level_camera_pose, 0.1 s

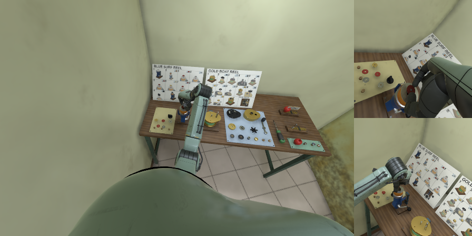R 47 686 605, -2 100 2, -49 -3 87, 8, tips 23 36 129, 24 73 131, 9 54 76, -13 52 67. Camera 884, 0 80 60, 100 0 0
R512672401498600502451497587008t500500500i500500500m500500500r500500500

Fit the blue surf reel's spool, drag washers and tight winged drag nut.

R512672402499600503451497587000t500504499i500496499m500500501
